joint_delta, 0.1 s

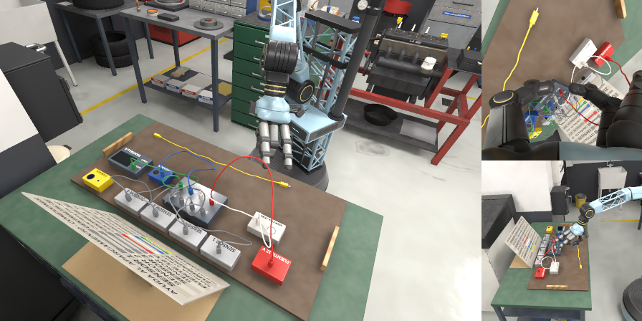R joints 0 22 48 87 -20 53 -13, 672 457 180, 31 30 -90, 38 83 41, 23, tips 0 -25 158, 30 125 157, 0 22 160, -30 125 157. Torso joints 241. Base. Camera 1082 889 704, -44 -58 -68, -83 56 5

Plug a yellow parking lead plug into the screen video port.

R555529542483637536506499t500500500i500499501m500500500r500500500 B500500500
